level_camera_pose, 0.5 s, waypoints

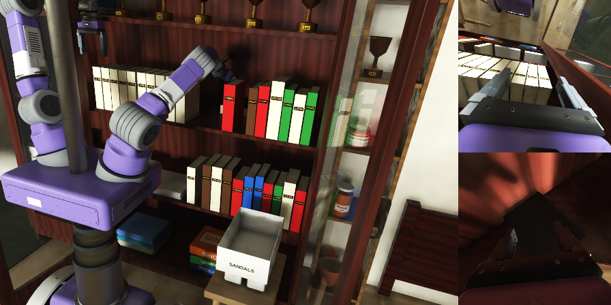R 43 319 1530, 54 68 50, 68 0 -73, 76. L -547 176 1365, 0 100 0, -94 0 33, 94. Camera 1387, 3 40 92, 100 -6 0
R511580632554568550568500427076 L363544591500600500406500533094

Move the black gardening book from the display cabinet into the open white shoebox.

R519593632538580546576500435076
